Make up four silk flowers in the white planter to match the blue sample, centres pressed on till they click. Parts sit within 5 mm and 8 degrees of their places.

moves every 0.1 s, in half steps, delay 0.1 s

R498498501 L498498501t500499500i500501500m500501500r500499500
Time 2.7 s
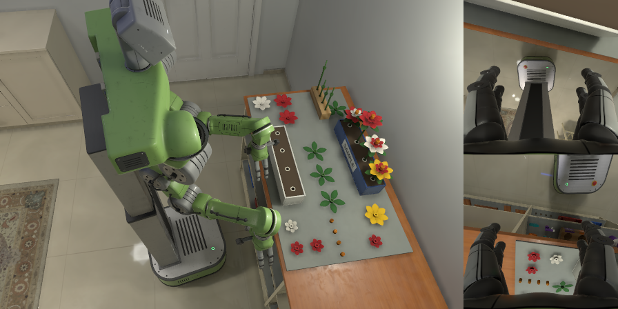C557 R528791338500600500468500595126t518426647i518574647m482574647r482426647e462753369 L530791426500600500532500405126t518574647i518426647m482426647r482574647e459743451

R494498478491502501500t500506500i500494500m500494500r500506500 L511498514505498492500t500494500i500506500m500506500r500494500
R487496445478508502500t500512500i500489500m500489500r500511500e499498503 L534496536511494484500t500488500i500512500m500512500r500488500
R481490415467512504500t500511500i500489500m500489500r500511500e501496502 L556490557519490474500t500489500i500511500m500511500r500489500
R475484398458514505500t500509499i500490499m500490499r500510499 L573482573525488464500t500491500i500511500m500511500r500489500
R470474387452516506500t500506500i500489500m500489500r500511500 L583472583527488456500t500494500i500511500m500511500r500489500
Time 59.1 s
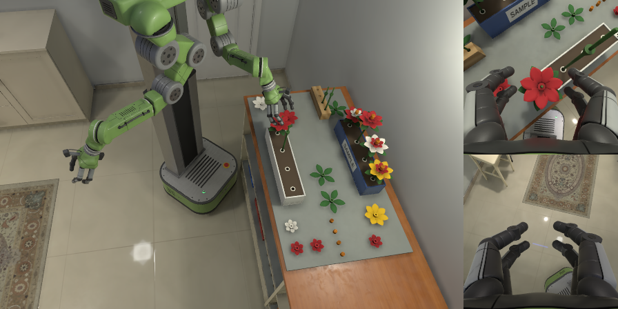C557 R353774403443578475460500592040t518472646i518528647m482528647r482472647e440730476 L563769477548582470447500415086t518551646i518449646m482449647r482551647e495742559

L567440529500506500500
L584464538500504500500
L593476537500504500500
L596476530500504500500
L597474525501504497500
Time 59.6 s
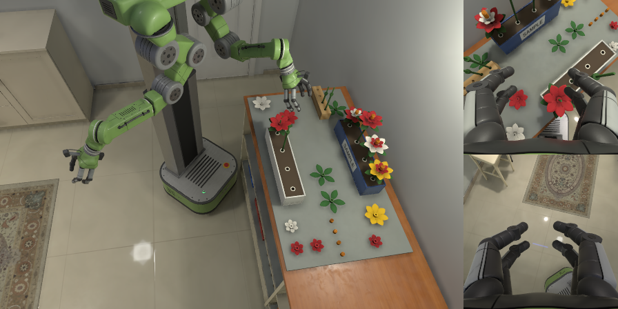C557 R353774403443578475460500592040t518472646i518528647m482528647r482472647e440730476 L582755484546582467443499418086t518551646i518449646m482449647r482551647e501738551

L594474527501504497500
L580486547499504498500e548494490
Re500502500 L565500568499506498500e533504503
L550518582e517510516
L543530586499504498500e509512518
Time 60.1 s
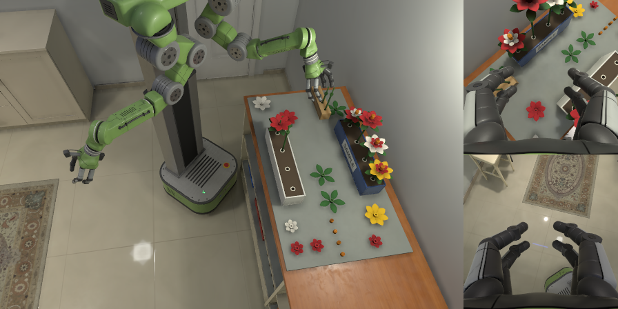C557 R354774403443578475460500592040t518472646i518528647m482528647r482472647e440730476 L605751495545582465439499421086t518551646i518449646m482449647r482551647e515735546

Re500502500 L541540585e510516520
L544542583502502499500
L544548579502502499500
L539554575502502499500
L524564570500504500500
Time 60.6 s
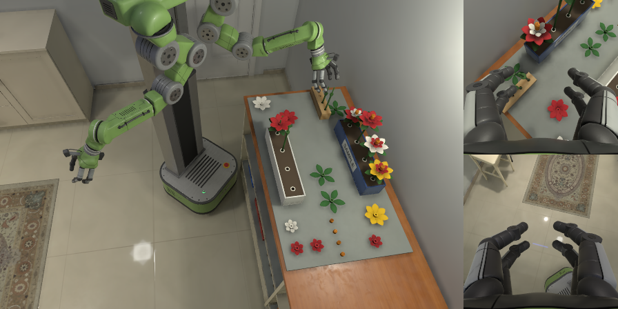C557 R353774403443578475460500592040t518472646i518528647m482528647r482472647e440730476 L615760515544582463436499423086t518551646i518449646m482449647r482551647e519739551

L509576567500504500500
L494582560501504497500
L486586553501506497500
L481588549
L483586545500504500500
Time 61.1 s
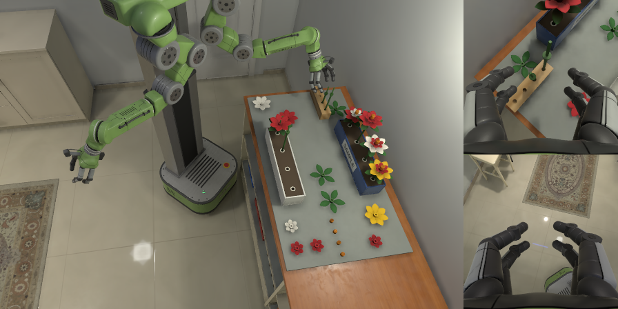C557 R354774403443578475460500592040t518472646i518528647m482528647r482472647e440730476 L619779532542582461433499426086t518551646i518449646m482449647r482551647e517744555

L498576527500506500500
L516562507
L526538489502502499500
L527512479
L516498483
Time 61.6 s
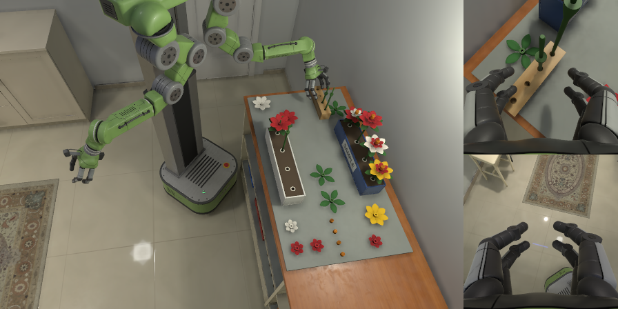C557 R354774403443578475460500592040t518472646i518528647m482528647r482472647e440730476 L620800539541582459430499429086t518551646i518449646m482449647r482551647e518749557

L503498493
hold
hold
hold
hold
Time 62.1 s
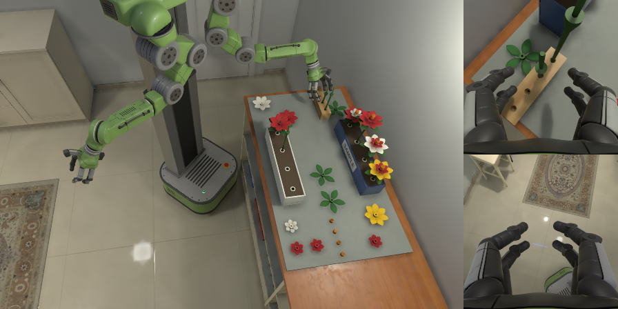C557 R354774403443578475460500592040t518472646i518528647m482528647r482472647e440730476 L622800536541582459430500429086t518551646i518449646m482449647r482551647e520748556

Lt500493500i500506500m500505500r500495500
Lt500488500i500512500m500511500r500489500
Lt500488500i500512500m500512500r500488500
Li500512500m500512500r500488500
Lt500496500i500512500m500512500r500488500
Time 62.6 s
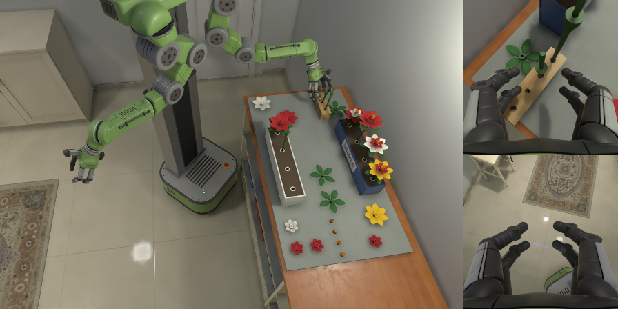C557 R354774403443578475460500592040t518472646i518528647m482528647r482472647e440730476 L623800536541582459430500429063t518539647i518460646m482460647r482541647e520748556

Lt500492500i500512500m500512500r500488500
Lt500489500i500512500m500512500r500488500
Lt500488500i500512500m500512500r500488500
Lt500488500i500506500m500507500r500493500
Lt500495500i500505500m500505500r500494500
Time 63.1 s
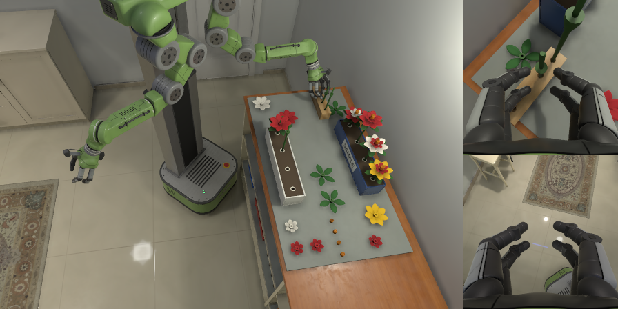C557 R354774403443578475460500592040t518472646i518528647m482528647r482472647e440730476 L623800536541582459430500429036t518528647i518476647m482475647r482525647e520748556

Lt500495500i500504500m500504500r500496500
Lt500498499i500504499m500504499r500496499
Lt500497499i500505498m500505498r500495498
Lt500499500i500501500m500502500r500498500
Lt500498500i500503500m500503500r500497500
Li500502500m500502500r500498500
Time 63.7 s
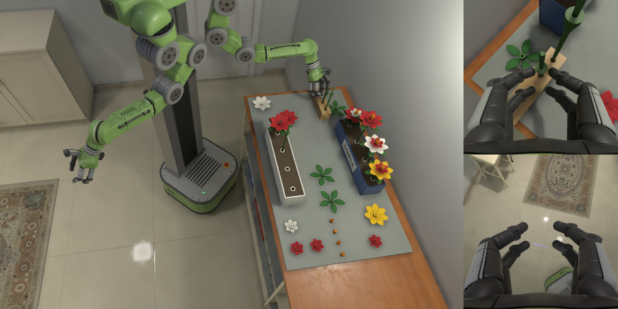C557 R354774403443578475460500592040t518472646i518528647m482528647r482472647e440730476 L623800536541582459430500429018t518518646i518484646m482484646r482516646e520748556

Lt500500501i500499501m500498501r500502501
L500498500
hold
L502498499m500499500r500501500
Li500499500
L502500499
hold
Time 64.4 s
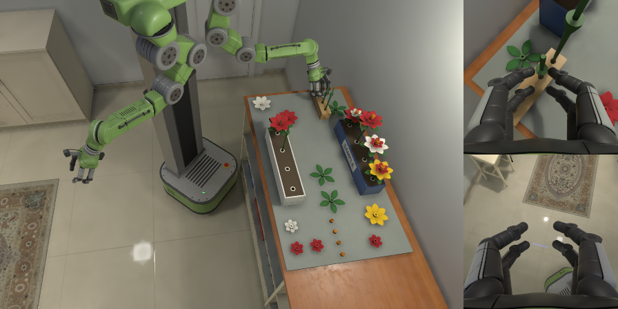C557 R354774403443578475460500592040t518472646i518528647m482528647r482472647e440730476 L623800536541582459430500429020t518519647i518483647m482482647r482518647e521748556

hold
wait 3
L496498500
hold
hold
hold
